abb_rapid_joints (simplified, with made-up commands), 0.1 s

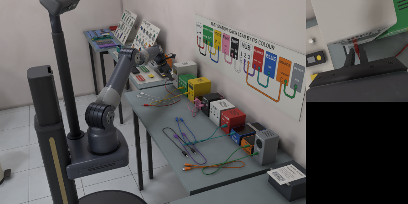R joints -46 64 31 -20 67 51, 604 470 859, 44 0 -90, 2 -100 1, 17. Torso joints 385. Base. Camera -89 -1303 1638, 27 85 -45, 95 -32 -4
MoveAbsJ [-46.4,64.3,31.5,-20.0,66.8,50.5], v10, fine, tool0;
g_MoveTo 16.7;
Set_torso [385.0];
Set_base [0.0,0.0,0.0];

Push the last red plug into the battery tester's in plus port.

MoveAbsJ [-46.4,64.1,31.7,-20.0,66.9,50.5], v10, fine, tool0;
g_MoveTo 24.7;
